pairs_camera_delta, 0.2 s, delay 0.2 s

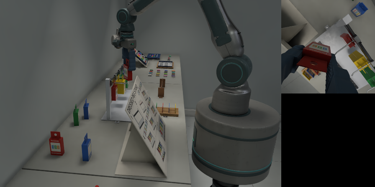R -69 -136 1314, -1 94 34, -47 -31 83, 49. Base. Camera 611, 1 -94 -34

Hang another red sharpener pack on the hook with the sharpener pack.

position x=+26 y=+4 z=+30 rotation rx=+0.1 ry=+16.7 rz=+6.2 grip=-9 | base forward=+0 left=+0 turn_left=+0.0
